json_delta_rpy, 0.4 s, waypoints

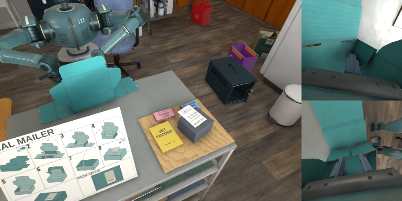R 483 -123 80, -8 11 -99, -99 -8 7, 43. L 512 52 34, 54 -11 -83, 83 -6 55, 0. Base. Camera 1296 -28 757, -63 29 -72, 41 91 0

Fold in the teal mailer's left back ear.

{"right": {"position": {"x": -1.7, "y": -0.6, "z": -10.6}, "rotation": {"roll": -0.2, "pitch": 1.4, "yaw": 0.2}}, "left": {"position": {"x": -63.2, "y": 14.9, "z": 50.0}, "rotation": {"roll": -3.8, "pitch": 17.1, "yaw": -14.3}, "grip": 0.01}}
